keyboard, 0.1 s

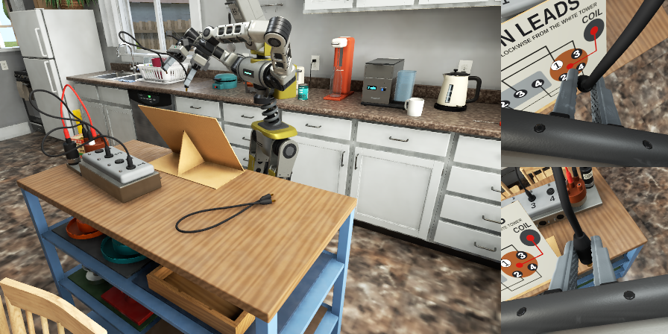R -413 192 1603, -60 61 -51, -64 0 77, 17. L -269 226 1368, -55 83 -12, -21 0 98, 17. Base. Camera 1471, -1 41 91, 100 3 0

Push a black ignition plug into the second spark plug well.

R> x17 L> x17 B 27 0 0.0
